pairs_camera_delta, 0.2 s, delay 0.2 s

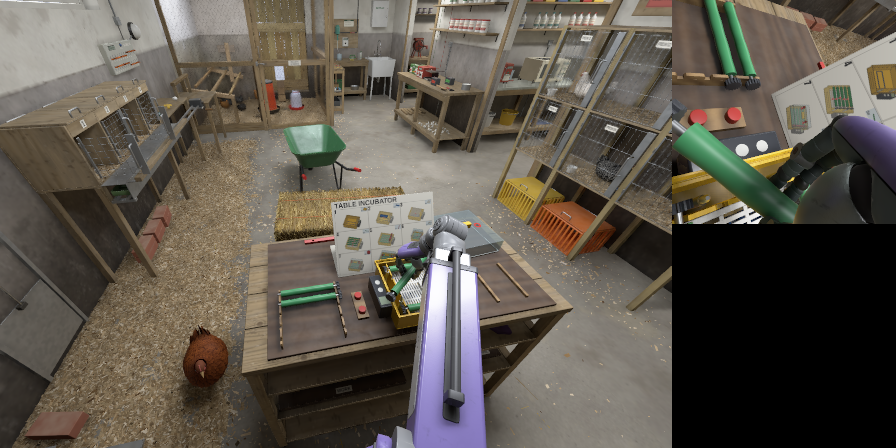R 233 159 857, 17 81 56, -75 -26 61, 19, tips 15 30 122, 24 64 123, 6 64 123, -8 29 65, -17 31 57. Base. Camera 1696, 0 -79 -62

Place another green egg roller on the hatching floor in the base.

position x=+40 y=+7 z=+11 rotation rx=-2.0 ry=+13.2 rz=+12.4 grip=-14 thumb thumb_x=+2 thumb_y=+21 thumb_z=-8 index index_x=-1 index_y=-9 index_z=-2 middle middle_x=-1 middle_y=-13 middle_z=-5 ring ring_x=+0 ring_y=+0 ring_z=-1 little little_x=+1 little_y=+0 little_z=+1 | base forward=+0 left=+0 turn_left=+0.0
